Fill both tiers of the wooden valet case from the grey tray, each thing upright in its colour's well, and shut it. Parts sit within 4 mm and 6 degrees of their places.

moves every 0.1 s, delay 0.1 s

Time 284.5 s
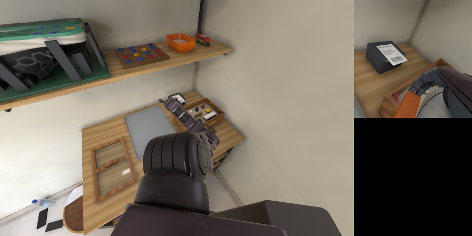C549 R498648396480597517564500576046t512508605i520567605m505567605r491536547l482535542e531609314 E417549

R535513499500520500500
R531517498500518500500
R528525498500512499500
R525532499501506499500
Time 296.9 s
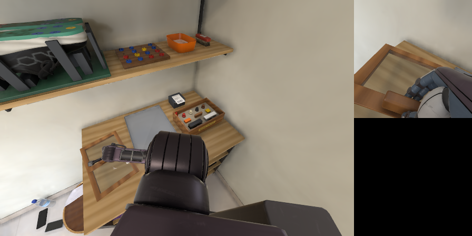C549 R400662319470594483450500587013t511526604i521550606m506552605r492534548l482534543e494624301 E417549

R527476515500508500500
R533480519500512500500
R537485521501514500500e526498504
R539489523501514500500e528497503
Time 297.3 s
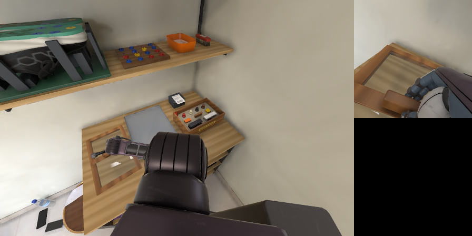C549 R410653325469594485458500591013t511526604i521550606m506552605r491535547l482535543e501623304 E417549

R540493523500514500500t507523491r500501500e529496502
R541494523500513500500
R541495524500513499500
R540495523500513499500
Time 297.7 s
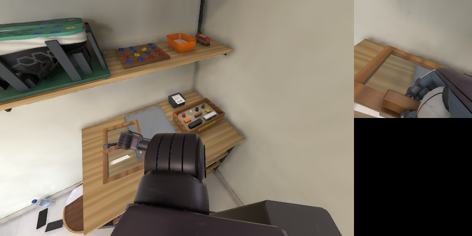C549 R425650334466594491476500597013t512526604i521550606m506552605r491536547l482535543e512622305 E417549

R540495523500513500500
R541495523500513500500
R541495524501513500500e525492498
R540495524501513499500i496486494e523492499
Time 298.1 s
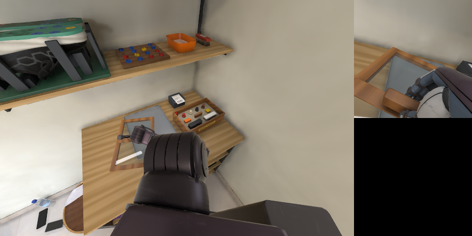C549 R441648344465594497493501600013t513526604i521550606m506552605r491536547l482535543e523620303 E417549

R540495524500512499500e522492498
R539495523500512500500e520492496
R539495523500512500500e519492496
R540495523501513500500e517492496
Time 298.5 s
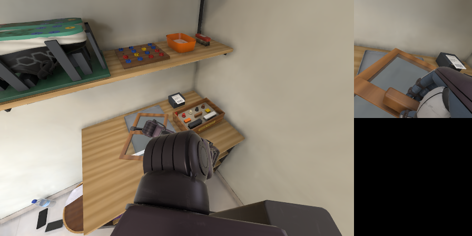C549 R456647354466594503509501600013t514526604i520551606m505551604r491536547l482535543e531617302 E417549

R539495523501513499500e515493497
R540495523500513499500e514493498
R539495523500513500500t503524491m499493497e512493499
R540495524500513500500e511493499
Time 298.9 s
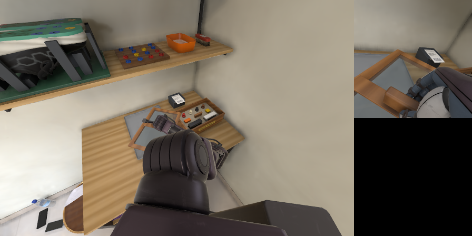C549 R472646364467594509526500596013t514526604i520551606m505551604r491536547l482535543e538614300 E417549

R539495524501513500500e510493500
R539495523501512499500
R539494523500512499500
R539494523500513500500
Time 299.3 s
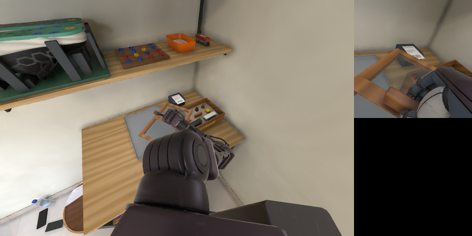C549 R488645374469594515543500590013t514526604i520551606m505551605r491536547l482535543e542611300 E417549

R539494524500513500500
R539495523500513499500t503523490
R539494523501512499500e504492509
R539494523501513499500e504491511
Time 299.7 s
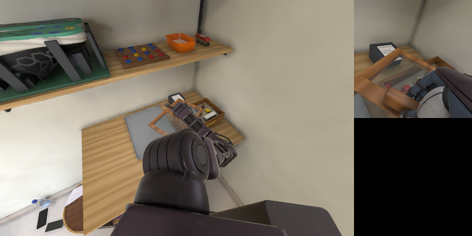C549 R504643384471594519557501582013t514526604i520551606m505551605r491536547l482535543e544609301 E417549

R539494524501513500500e502491512
R538495524500513500500e500492513
R538495523500513500500e498492515
R539497523500515499500e496492517
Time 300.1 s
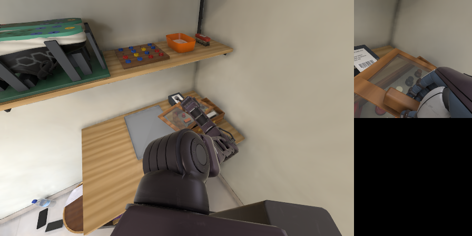C549 R519642394475594524571501571013t513526604i520551606m505551605r491536547l482535543e545606305 E417549

R538500523501516499500t502523491e492493518
R535505522501515499500e491493519
R532512519501510499500
R524517514500505499500
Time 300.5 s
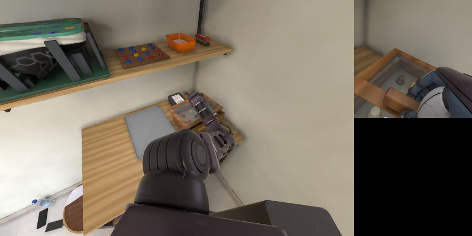C549 R535643404481594528583501555013t512526604i520551606m505552605r491536547l482535543e542603312 E417549

R514520508
R505516502
R500508499501500500500
hold
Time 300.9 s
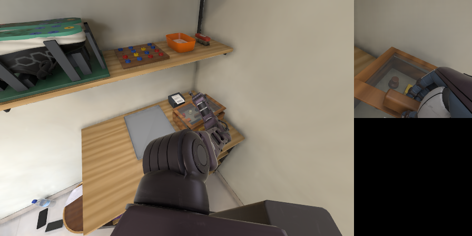C549 R542650408482594529586501552013t511526604i520551606m505552605r491536547l482535543e540602315 E417549

hold
Rt505523491i498486495m500491496
hold
hold
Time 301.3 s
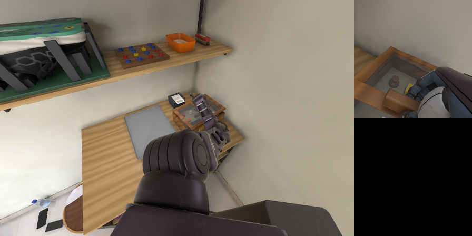C549 R542651408482594529586500552013t511526604i520551606m505552605r491536547l482535543e539603315 E417549

hold
R497497498
hold
hold
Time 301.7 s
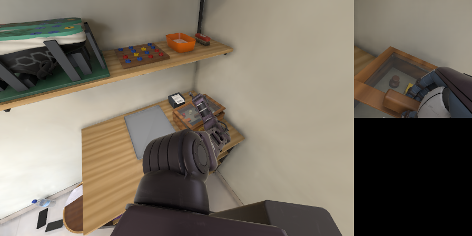C549 R542651408482594529586500552013t511526604i521550606m505552605r491536547l482535543e539603315 E417549

hold
R499498499500501500500
R499499499t505523491i497485494
R498500498500502499500
R498500498500502499500
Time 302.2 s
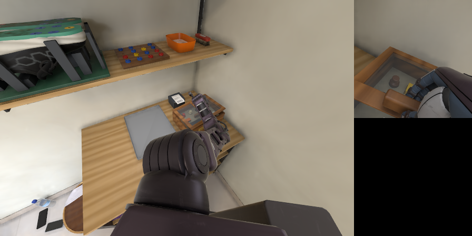C549 R542651408482594529586500551013t511526604i521550606m505552605r491536547l482535543e539603315 E417549

R498500498
R499500498500502500500
hold
R499499498500502500500
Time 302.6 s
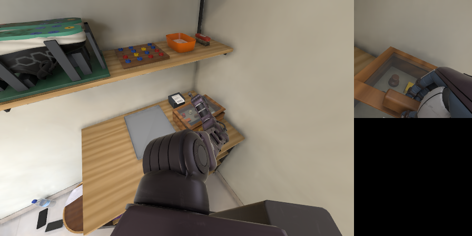C549 R542652408484594530587500549013t512526604i521550606m505552605r491536547l482535543e538603315 E417549

R499500498
R498500498500502499500
R498500498
R499500499501502499500
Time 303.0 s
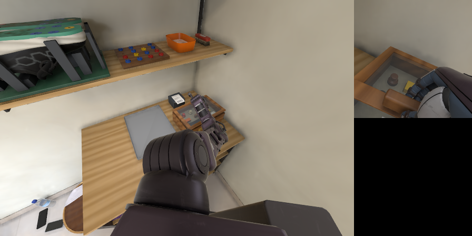C549 R542653408484594530588500547013t512526604i521550606m505552605r491536547l482535543e537604315 E417549

R499500499501502500500t506523491
R499500498500502500500
hold
R499499498500502499500
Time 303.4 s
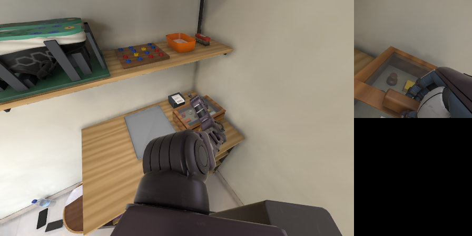C549 R542654408486594531590499544013t512526604i521550606m505552605r491536547l482535543e536604316 E417549

hold
hold
hold
R498498498500499500500
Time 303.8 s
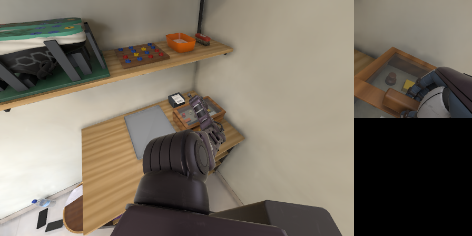C549 R542654408487594531590499543013t513526604i521550606m505552605r491536547l482535543e536604316 E417549

hold
R499499498501498500500
R499499499
R499499499501498500500
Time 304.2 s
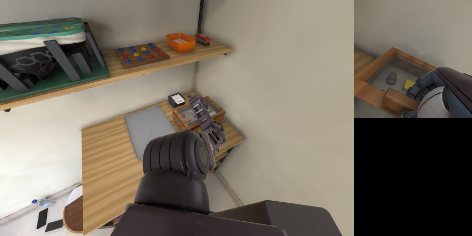C549 R542654408486594531590499544013t513526604i521550606m505552605r491536547l482535543e536604316 E417549

hold
R499498498500499500500
R499498498500499500500
R499500498
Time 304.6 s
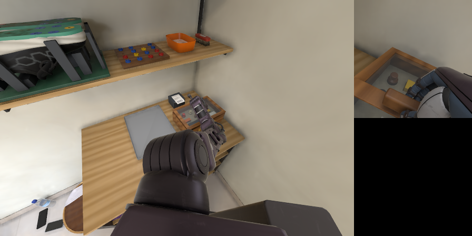C549 R541654408486594531589498546013t513526604i521550606m505552605r491536547l482535543e536604315 E417549

R499502499501499500500
R499505499i496484494
R499507498
hold
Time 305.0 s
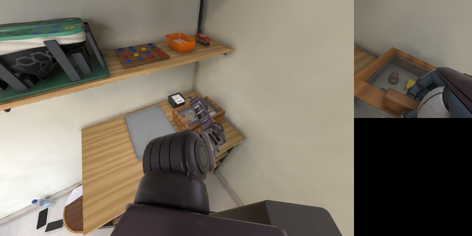C549 R542656408485594531588498547013t513526604i520551606m505552605r491536547l482535543e536605315 E417549

hold
Ri499485494
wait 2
R499500499t502512496i499492497m500496498
Rt499500500i499500500m500499500
Rt500498500i499502500m500502500
Rt500496500i499504500m500504500
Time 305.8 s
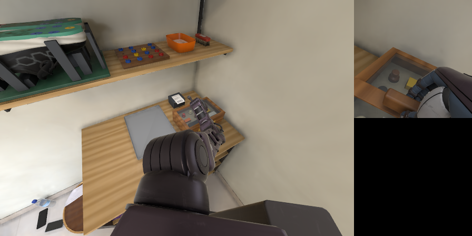C549 R542657408485594532588498547014t512525604i519551606m505552605r491536547l482535543e535605316 E417549

Rt501491500i500512499m500511500r500500501l500500501
Rt501490500i500512499m500510500r500499504l500498504
Rt500494500i501508499m500506500r500499503l500499503
Rt500498500i501502500r500499505l501499505
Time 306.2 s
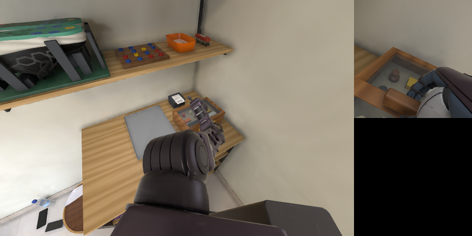C549 R542658408485594532588498547032t513517604i519562605m505562605r491535549l482534544e535605315 E417549

Rr500499504
Rr500499504l501499503
Rt500501500r500500502
Rr500500501l500500501
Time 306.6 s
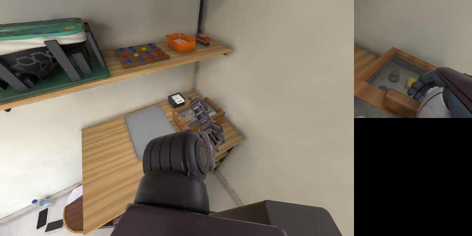C549 R542658408485594532588498547036t513515604i519564605m505563605r492534555l482533549e535605316 E417549

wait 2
R498485499
R498470499t500494500i500506500m500506500
R499457499t500483500i500517500m500517500
R499453498m500516500e515485503
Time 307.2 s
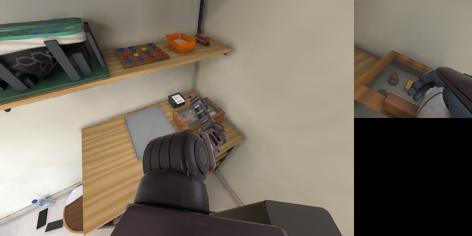C549 R541652408485594532588498547038t513514604i520565606m505565605r492534555l482533550e537604315 E417549

R498457499
R498468499
R499483499
R499492499t500499500
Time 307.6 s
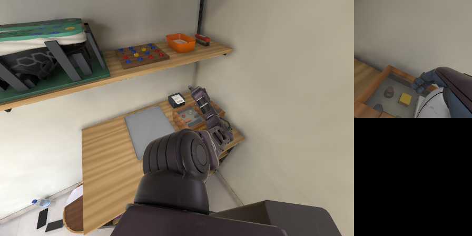C549 R541637408485594532588498547069t513499604i520580606m505580605r492534555l482533550e542600316 E417549

hold
hold
hold
hold
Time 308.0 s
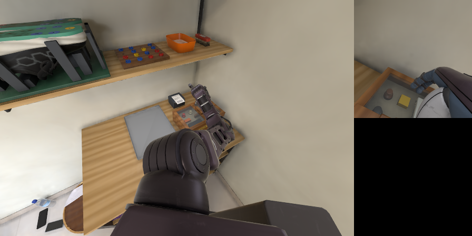C549 R542635408485594532588498547070t513498604i520580605m505580605r492534555l482533550e543599316 E417549

hold
R499500499
hold
R499500499
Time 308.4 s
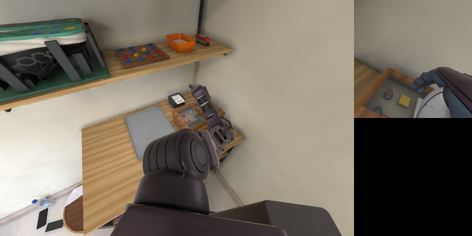C549 R542635408485594532588498547070t513498604i520580605m505580605r492534555l482533550e543599316 E417549

hold
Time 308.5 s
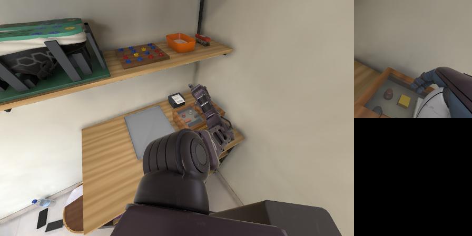C549 R542635408485594532588498547070t513498604i520580605m505580605r492534555l482533550e543599316 E417549

hold
hold
hold
hold
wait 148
done
